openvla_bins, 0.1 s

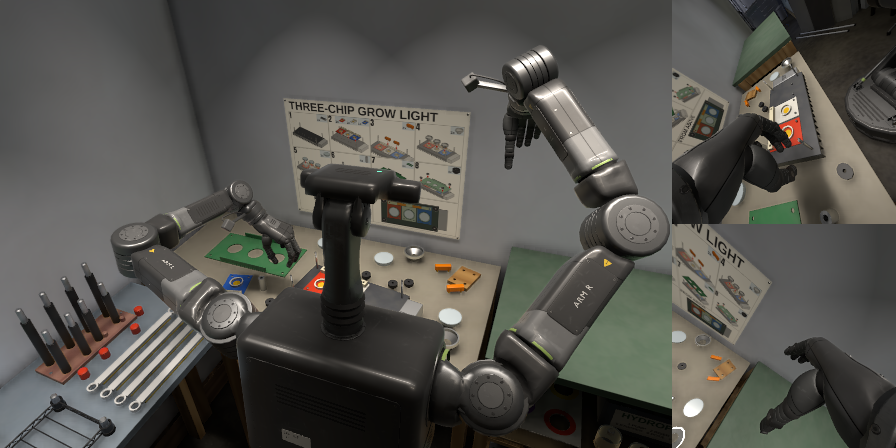R 374 -153 981, 7 84 54, 39 -52 76, 96, tips 15 -12 123, 21 106 124, 4 106 125, -13 107 122, -28 104 102. L -149 103 1287, 10 83 54, -96 -6 27, 27, tips 15 -26 124, 24 -68 125, 6 -68 125, -10 -40 66, -22 -39 59. Base. Camera 896, -7 -84 -54

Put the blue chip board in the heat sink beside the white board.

128 128 128 128 128 128 255 128 128 128 128 128 128 128 128 128 128 128 128 128 128 128 121 128 128 127 116 119 73 128 128 128 128 128 128 128 128 128 128 128 128 128 128 128 128 128 128
